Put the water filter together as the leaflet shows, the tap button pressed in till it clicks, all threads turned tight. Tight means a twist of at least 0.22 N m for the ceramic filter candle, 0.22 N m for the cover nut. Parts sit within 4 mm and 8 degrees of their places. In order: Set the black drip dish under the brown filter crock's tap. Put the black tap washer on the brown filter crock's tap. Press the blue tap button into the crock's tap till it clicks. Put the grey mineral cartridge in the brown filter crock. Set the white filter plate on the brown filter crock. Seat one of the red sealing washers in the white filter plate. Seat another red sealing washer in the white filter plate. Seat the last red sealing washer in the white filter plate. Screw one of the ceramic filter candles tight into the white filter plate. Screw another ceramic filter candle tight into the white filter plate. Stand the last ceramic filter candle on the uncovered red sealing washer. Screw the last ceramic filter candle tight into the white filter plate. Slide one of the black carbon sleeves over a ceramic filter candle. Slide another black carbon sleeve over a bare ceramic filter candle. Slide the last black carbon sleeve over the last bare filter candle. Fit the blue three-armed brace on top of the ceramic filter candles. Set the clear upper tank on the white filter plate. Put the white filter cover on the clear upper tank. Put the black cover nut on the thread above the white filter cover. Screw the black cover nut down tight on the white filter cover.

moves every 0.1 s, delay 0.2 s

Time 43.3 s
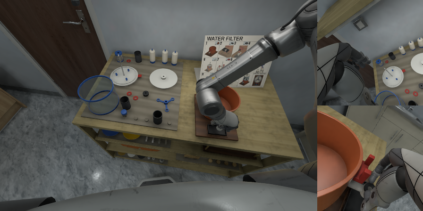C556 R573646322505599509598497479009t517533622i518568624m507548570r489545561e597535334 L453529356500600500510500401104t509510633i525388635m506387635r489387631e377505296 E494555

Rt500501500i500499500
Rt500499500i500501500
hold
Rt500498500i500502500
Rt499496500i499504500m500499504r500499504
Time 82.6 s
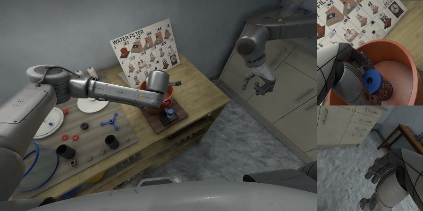C556 R604616352500600499591500459042t514522634i526579635m507580635r489544571e628524307 L496641367502600502529502404053t513484634i526415636m506415635r489455565e416578322 E494555

L499485499r500501504e500488504
L498474498i500498500
L492468497500499500500
L482469494500497500500
L481476494501496500500
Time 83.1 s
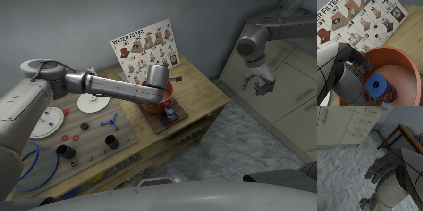C556 R604616352500600499591500459042t514522634i526579635m507580635r489544571e628524307 L495633367502600503530502405058t512486634i525412636m506412635r489456571e415574323 E494555

L489489496
L497497498
hold
hold
hold
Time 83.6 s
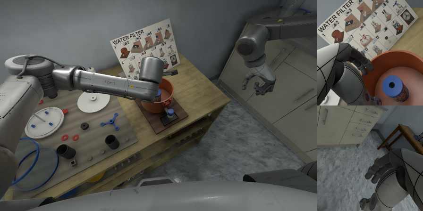C556 R604616352500600499591500459042t514522634i526579635m507580635r489544571e628524307 L490626365502600503533502406059t512487634i525411636m506412635r489456571e410570323 E494556

hold
L497500498
hold
hold
hold
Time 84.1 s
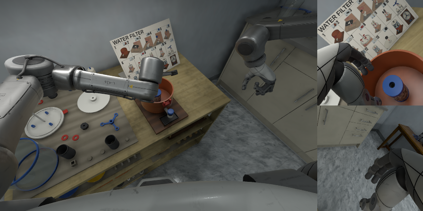C556 R604616352500600499591500459042t514522634i526579635m507580635r489544571e628524307 L489626365502600503533502406059t512487634i525411636m506412635r489456571e409570322 E494555

Lt500501500i500499500
Lt499505501i498494501m500508497
Lt498512501i496486501m499525484
Lt497518499i494484500m499536464
Lt497518498i493484498m500531451
Li495490498m501516467
hold
